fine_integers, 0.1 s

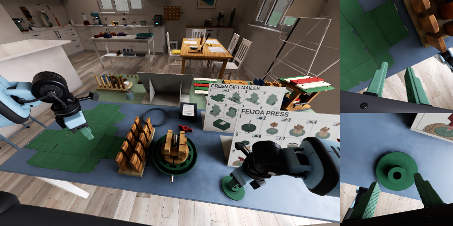R 368 -246 70, 1 0 -100, 47 -88 0, 60. L 423 366 220, 1 0 -100, -67 -74 0, 31. Base. Camera 184 9 585, 73 9 -67, 12 -99 0
36821,-24568,7044,-30455,-7663,-108,6013,42287,36574,22026,29269,-11362,108,3103,0,0,0

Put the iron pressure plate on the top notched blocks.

36845,-24566,6288,-30509,-7692,-128,6014,42309,36624,22027,29266,-11361,109,3103,0,2,0
